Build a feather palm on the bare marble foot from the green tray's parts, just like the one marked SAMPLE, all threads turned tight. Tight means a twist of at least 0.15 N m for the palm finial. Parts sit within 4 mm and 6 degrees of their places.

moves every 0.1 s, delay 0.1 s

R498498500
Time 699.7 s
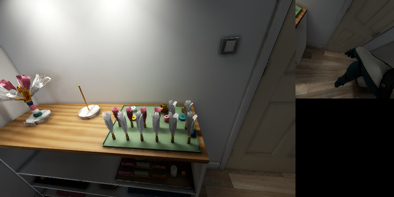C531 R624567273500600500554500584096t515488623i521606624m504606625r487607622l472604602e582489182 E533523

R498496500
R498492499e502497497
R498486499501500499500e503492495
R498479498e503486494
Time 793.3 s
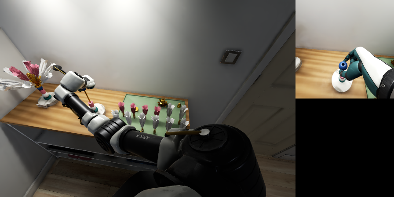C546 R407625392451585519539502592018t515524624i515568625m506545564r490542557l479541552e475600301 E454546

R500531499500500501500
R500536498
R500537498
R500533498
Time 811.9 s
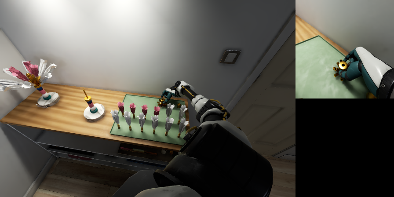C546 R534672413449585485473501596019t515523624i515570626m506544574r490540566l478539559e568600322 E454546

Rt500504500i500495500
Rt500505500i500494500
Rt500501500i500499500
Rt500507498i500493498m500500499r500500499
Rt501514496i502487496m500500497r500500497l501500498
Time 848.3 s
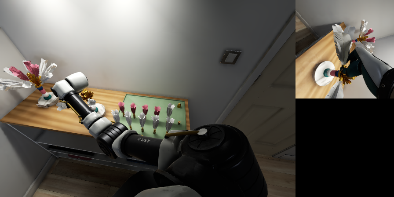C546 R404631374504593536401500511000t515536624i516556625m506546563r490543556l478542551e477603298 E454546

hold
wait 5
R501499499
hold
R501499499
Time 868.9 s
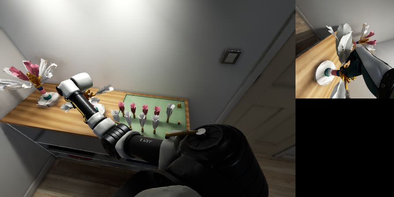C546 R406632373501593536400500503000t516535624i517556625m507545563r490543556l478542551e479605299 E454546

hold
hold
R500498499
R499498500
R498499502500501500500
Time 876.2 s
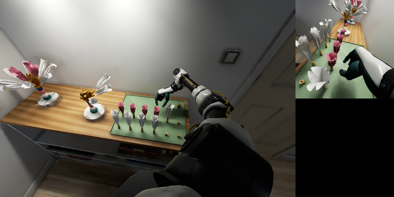C546 R531659386479588457406494535014t515527624i515567626m506544574r490540566l478539560e572593325 E454546

R535519481491511499500
R524513483493508499500
R514507487495504499500
R505502492
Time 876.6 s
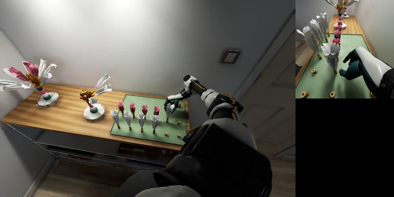C546 R542666379474583450411500546014t515527624i515567626m506544574r490540566l478539560e577592323 E454546

hold
hold
hold
R499498499500501500500
hold
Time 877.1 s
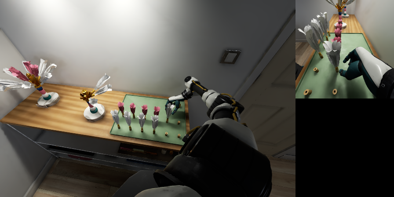C546 R543666379474583450411500546014t515527624i515567626m506544574r490540566l478539560e577592322 E454546

hold
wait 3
R498497498
hold
hold
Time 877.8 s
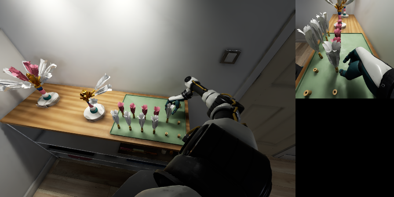C546 R542666379474583450412500547014t515527624i515567626m506544574r490540566l478539560e577592322 E454546

R499498498
hold
R499499497i500498500
R498502495t500504500i500494499m500500499r500500499l500500499
R497505493t500499500i500499500m500500501r500499500
R495511490t500504499i500495499m500500499r500500499
R494515487501500500500t500500501i500502500m500500501r500500501l501500500
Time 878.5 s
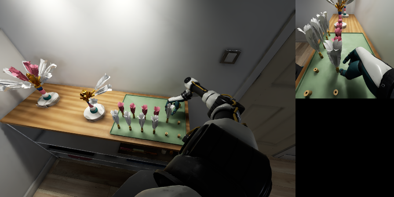C546 R542668378474583450412500547011t515528624i515564625m506544574r490540566l478539559e578593321 E454546

R493516487
R494514488t500499501
R495510491
R497506494
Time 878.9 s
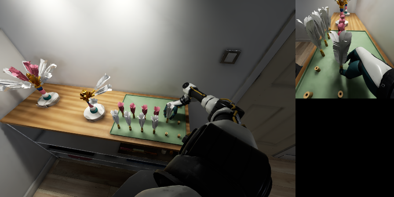C546 R539675373474583451412500547011t515528625i515565625m506544575r490540566l479539559e578596318 E454546

hold
hold
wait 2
Rt500507499i500496500
hold
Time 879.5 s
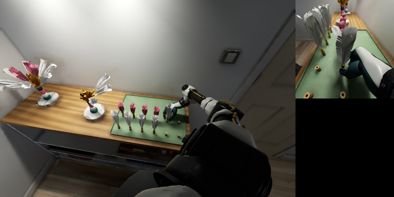C546 R539676372474583451412500547010t515529625i515565625m506544575r490540566l479539559e577597318 E454546

hold
Rt500504500i500496500
Rt500498500i500496500
Ri500496500
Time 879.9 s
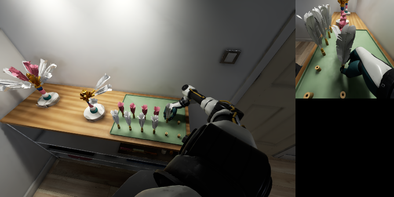C546 R539676372474583451412500547002t515534624i516560625m506544575r490540566l479539559e577597318 E454546

Rt500498500i501495500
Ri501495500
Ri500498500
Rt500505499i500496498m500500499r500500499
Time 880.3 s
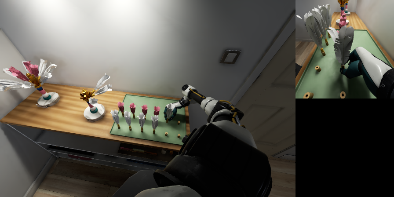C546 R539676373474583451412500547003t515532624i516557626m506544575r490540566l479539559e578597318 E454546

Rt501509498i501492497m500500497r500500497l500500498
Rt501512497i502490496
Rm500500497r500500497l501500497
R499495498t501511497i502489496m500500497r500500497
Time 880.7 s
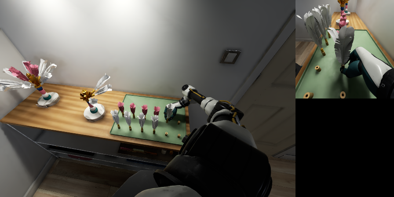C546 R539676372474583451412500547000t515534624i516556625m506544572r490540564l479539557e577597318 E454546

R499492498m500500497r500500497l501501498
R499486499m500500497r500500497l500500498
R498481500m500500497r500500497l500500498
R496475504501498499500
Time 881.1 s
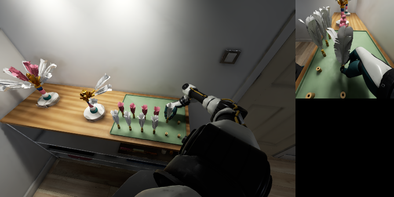C546 R539671373474583451411500546000t515534624i516555625m506544568r490540560l479539554e581593318 E454546

R491469509503497498500m500500497r500501497l500501498
R483464517505495497500
R475461521506493496500m500500497l500501498
R467462521507492496500
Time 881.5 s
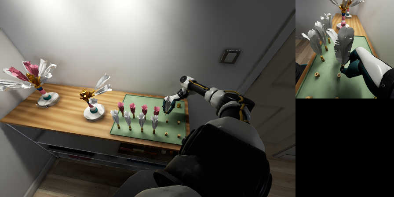C546 R531657380482588455408501539000t515534624i516555625m506544565r490541557l479541552e582586322 E454546

R460464519509491496500t502511497m500501498r499501499l500501499
R454468513509491496500
R450470507508491497500
R448473501508492497500m500500499r500501499l500501499
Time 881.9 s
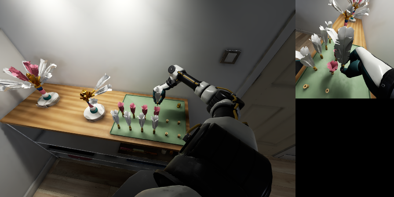C546 R513644386492593464404502527001t515535624i516555625m506545563r490542557l478541551e574590326 E454546

R447474497508492497500
R445474494508492497500
R445475493509492497500
R446477491509493497500
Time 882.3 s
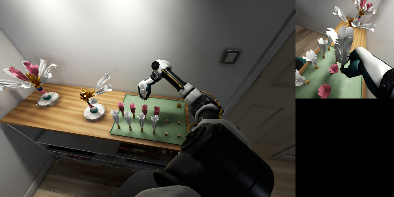C546 R491634384500597476401504516000t515535624i516555625m507545563r490542556l478542551e559600327 E454546

R447477489508493497500
R447477488508493497500
R446477488509493497500
R446478488509493497500
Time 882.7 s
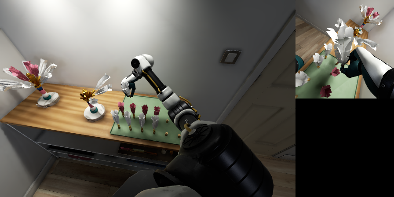C546 R472627381505599486400506508000t515535624i516555625m507545563r490542556l478542551e534607327 E454546

R447479487509493497500
R447480488509493497500
R446482489510494497500
R444484491511493496500
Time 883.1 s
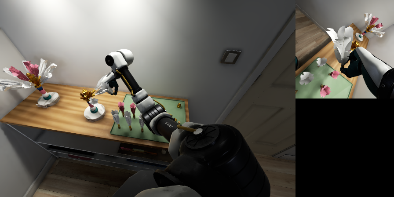C546 R450619377510600499400510499000t515535624i516555625m507545563r490542556l478542551e506606322 E454546

R445488493511493496500
R445494495511493496500
R445502496512493496500
R447512494513492495500
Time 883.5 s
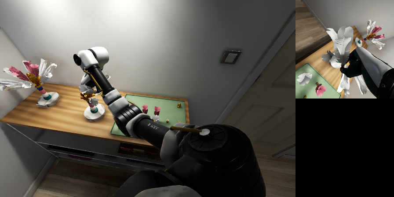C546 R427617376515598516402517491000t515535624i516555625m507545563r490542556l478542551e484597315 E454546

R450520493513492495500
R459527492512493495500
R468529492510494496500
R478526493508496498500
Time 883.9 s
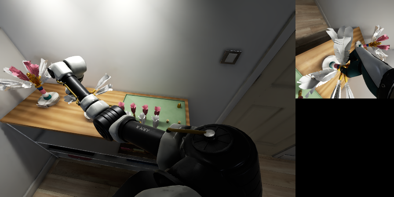C546 R409627374520592533405526484000t515535624i516555625m507545563r490542556l478542551e473590307 E454546

R487518495505498499500
R495509497503499500500
hold
R501499499500500500500
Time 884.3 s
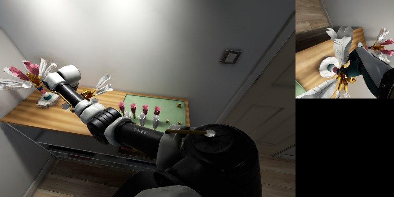C546 R406632373520590538406528483000t515535624i516555625m507545563r490542556l478542551e471590305 E454546

hold
hold
R500499498
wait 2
Rt503511497i501490497r500501500
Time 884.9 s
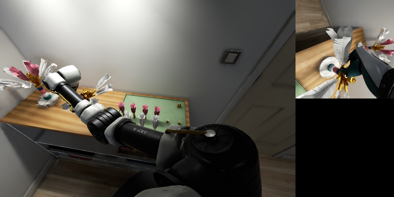C546 R406632373520590537406528483000t515535624i516555625m507545563r490542556l478542551e471590305 E454546

hold
hold
hold
R501498499
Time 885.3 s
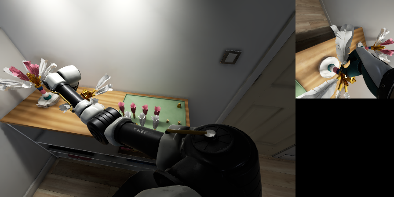C546 R406632373520591537406528483000t516535624i516556626m507545562r490543556l478542551e471590305 E454546

R502499499
hold
Rt500510497i502489496
hold
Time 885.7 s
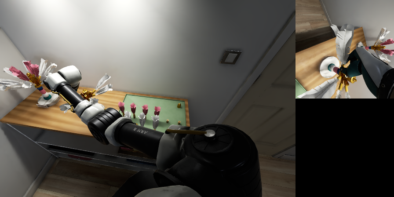C546 R406633373520591537406528483000t516535624i516556626m507545562r490543556l478542551e471590305 E454546

hold
hold
R499498499500501500500
R499499500500502500500
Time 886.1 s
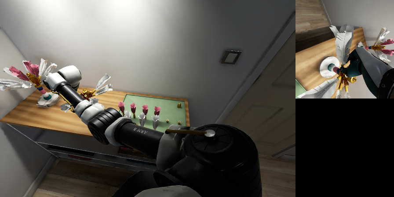C546 R406632373520591537406528483000t516535624i516556626m507545562r490543556l478542551e471590305 E454546

R499500501
R500501502501501500500
R500500502
R500500501
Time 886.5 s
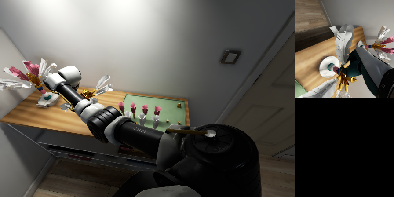C546 R406633375521590537405528485000t516535624i516556626m507545562r490543556l478542551e471589306 E454546

R500499501
R501500501
R501500502
R501502503
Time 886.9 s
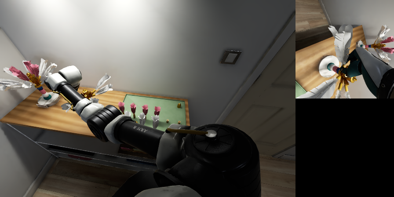C546 R406634376521590537405528485000t515535624i516556626m507545562r490543556l478542551e471588307 E454546

R500501503
R500501502
R500501502
R501501502
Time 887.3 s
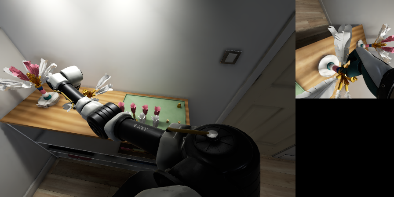C546 R406635378521590537405528485000t515535624i516556626m507545562r490543556l478542551e471586308 E454546

R501501503
R501501502
R501501501
R500500500
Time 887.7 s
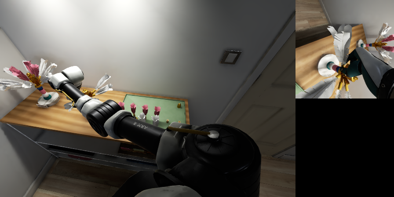C546 R406636379521590537405528485000t515535624i516556626m507545562r490543556l478542551e471584309 E454546

hold
hold
hold
hold
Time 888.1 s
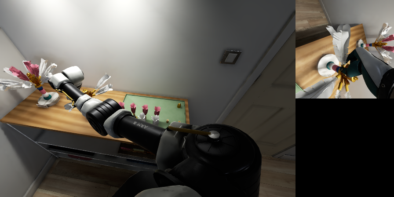C546 R406637380521590537405528485000t515535624i516556626m507545562r490543556l478542551e471584310 E454546

R501498499t500508497i501492497
R501497498t500503499i500497499
R500494497t500499500i500501500
R499491495t500497500i500503500
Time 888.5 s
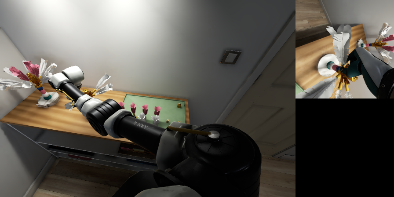C546 R406636379521590537405528485002t515534624i516557626m507545562r490543556l478542551e471584309 E454546

R499484494500501501500t501495500i500505500
R501479493500503502500t500491500i499511499m500499505r500498503l500498503
R510475496499506503500t500494500i499509500m500499504r500498506l501497505
R521475499499509505500i499505500m500499508r500499504l500499503
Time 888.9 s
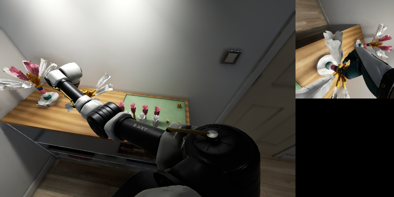C546 R407629378520591536404526489013t515527624i515566625m507544566r490541559l478540553e472588308 E454546

R534477502499512507500m500500505r500499503l501499505
R543481503499515508500m500500503r500500502
R550486502499517508500m500500502l501499504
R555491499499517509500t500501500m500500502r500500502
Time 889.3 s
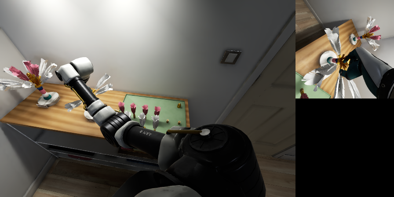C546 R423621379516594531401514509014t515526624i515567626m507544570r490541562l479539558e482603306 E454546

R557498495499517509500r500500502l500500502
R557502494499517508500m500500502r500500502
R557508496498517508500m499500502r500500502
R557512499499517508500
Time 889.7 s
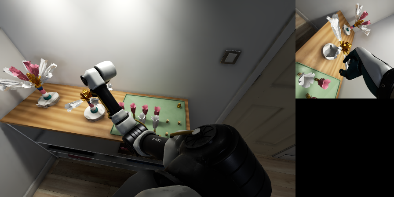C546 R447623377511596526405502532013t515527624i515567626m507543573r490541565l478539560e501618305 E454546

R557515503499517508500
R555516506499517507500
R554518509498517507500m500500501
R553520511498517507500
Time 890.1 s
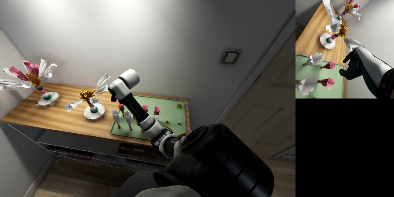C546 R470630380506597523417493555013t515527624i515567626m506543574r490541565l478539560e531625305 E454546

R552521513498517508500
R551521513498517508500
R551521514498517507500
R550521514498517507500
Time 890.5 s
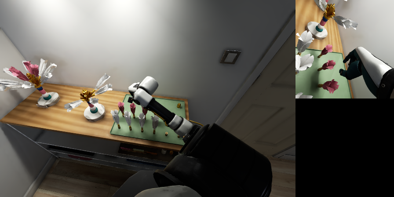C546 R491640386501598519434487573013t515527624i515567626m506543574r490541565l478539560e564616307 E454546

R549522514498518508500
R548523512498518508500
R546523509497517508500
R544523506497517508500
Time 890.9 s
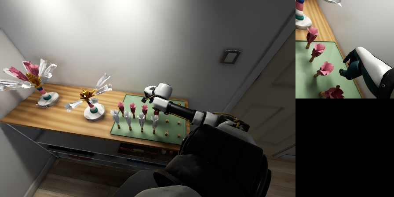C546 R511650391494599516455483588013t515527624i515567626m506543574r490541565l478539560e586599308 E454546

R539522500497516508500
R535522494496516509500
R529521487496516509500
R523520480496516510500
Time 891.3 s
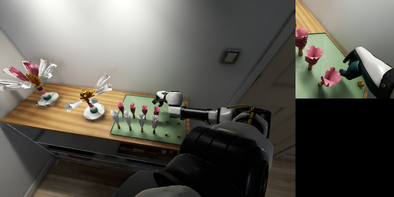C546 R526659389485598513478484596013t515527624i515567626m506543574r490541565l478539560e594588307 E454546

R516519472496516511500
R511516466496515511500
R505513459496515512500
R500509456496515514500
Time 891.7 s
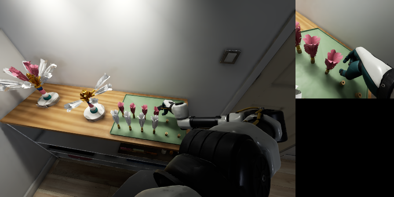C546 R531667375472595513502487599013t515527624i515567626m506543574r490541565l478539560e599586301 E454546

R494504454496514515500
R490501453496513515500
R486497457497512514500
R485495462497510513500
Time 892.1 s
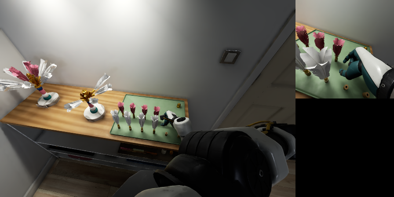C546 R527667357455588515523495597013t515527624i515567626m506543574r490541565l478539560e603590287 E454546

R487495472498507510500
R490496482498504507500
R493497491499502504500
hold
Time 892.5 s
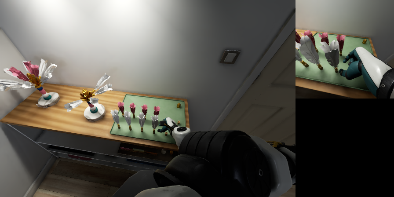C546 R523666348447583517531500595013t515527624i515567626m506543574r490541565l478539560e603595277 E454546

hold
hold
hold
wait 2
R498500500
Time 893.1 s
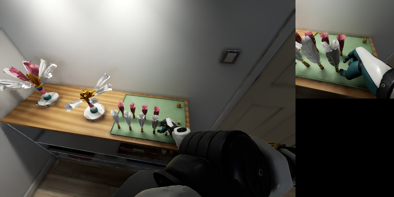C546 R523666348447583517531500595013t515527624i515567626m506543574r490541565l478539560e603595277 E454546

R497500501
R496500501
hold
hold
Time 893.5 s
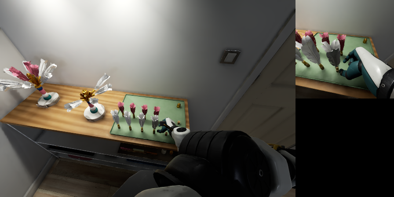C546 R523666348447583517531500595013t515527624i515567626m506543574r490541565l478539560e602596275 E454546

Ri500498500
R496503501t500503499i500496499m500501500
R494507502t500507498i501492498m500500498r500500498l501500498
R490512504500500499500t500502500i500497500m500501500r500500501l501500500
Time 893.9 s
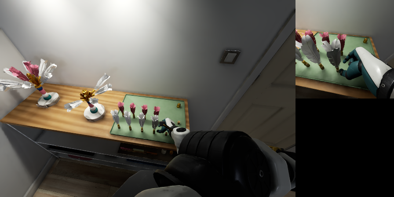C546 R522667349447583517531500595009t515530623i515563625m506543574r490541565l479539560e600600273 E454546

R487516504t500504499i500496499m500500499r500500499l500500499
R485517504t501506499i501493498m500500497r500500497l500500497
R488515503t500497501i500504501m500500501r500500501l500500501
R491511503l500500501
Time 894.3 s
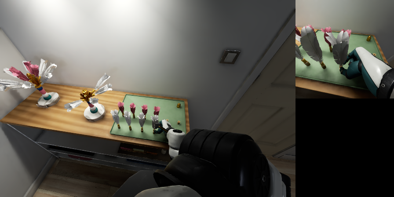C546 R517675351447583517531500595002t516534623i516558624m506543572r490541563l479539557e590612266 E454546

R494506502m500500502r500500502
Ri499503500m500500501r500500501
R498500500
hold
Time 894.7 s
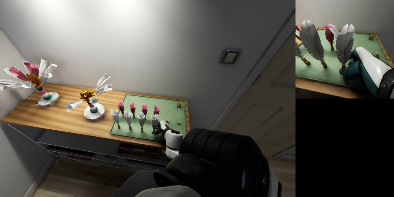C546 R516676351447583517531500595011t515528624i515565625m506544574r490540566l478539559e587615264 E454546

hold
Rt500506500i500496500
hold
Ri500495500
Rt500505500i501495500
